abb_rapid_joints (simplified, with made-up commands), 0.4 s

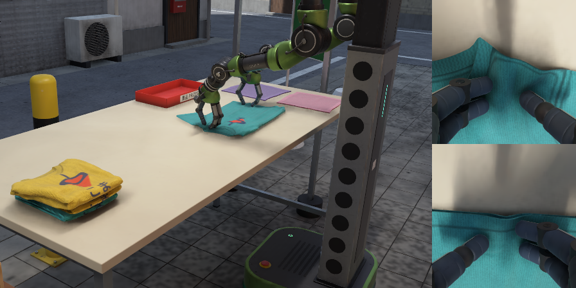R joints -4 -12 84 14 -33 164, 424 -175 17, 0 5 -100, -98 -21 -2, 26, tips 0 -23 145, 12 19 145, -12 21 146. L joints -3 -14 86 14 -32 164, 412 184 17, 1 -5 -100, 98 -19 1, 26, tips 0 23 145, 12 -19 145, -12 -21 146. Torso joints 812. Base. Camera -496 1719 603, 46 -81 -35, -86 -51 4
T_ROB_R: MoveAbsJ [-4.0,-11.8,84.1,14.1,-32.7,163.5], v10, fine, tool0;
T_ROB_R: g_MoveTo 25.8;
T_ROB_R: Set_thumb [0.0,-22.9,144.7];
T_ROB_R: Set_index [11.5,18.8,145.1];
T_ROB_R: Set_middle [-11.5,21.0,145.8];
T_ROB_L: MoveAbsJ [-2.8,-13.8,85.8,14.0,-32.4,163.5], v10, fine, tool0;
T_ROB_L: g_MoveTo 26.1;
T_ROB_L: Set_thumb [0.0,23.2,144.7];
T_ROB_L: Set_index [11.5,-18.9,145.1];
T_ROB_L: Set_middle [-11.5,-21.0,145.8];
Set_torso [811.9];
Set_base [0.0,0.0,0.0];

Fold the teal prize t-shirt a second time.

T_ROB_R: MoveAbsJ [-3.9,-11.8,83.7,14.3,-32.5,163.3], v10, fine, tool0;
T_ROB_R: g_MoveTo 2.0;
T_ROB_R: Set_thumb [0.0,-6.7,139.0];
T_ROB_R: Set_index [11.5,8.0,142.4];
T_ROB_R: Set_middle [-11.5,9.0,141.9];
T_ROB_L: MoveAbsJ [-2.9,-13.7,85.2,14.1,-32.1,163.5], v10, fine, tool0;
T_ROB_L: g_MoveTo 0.4;
T_ROB_L: Set_thumb [0.0,5.4,139.0];
T_ROB_L: Set_index [11.5,-7.0,142.2];
T_ROB_L: Set_middle [-11.5,-8.1,141.9];
Set_base [0.0,0.1,0.0];
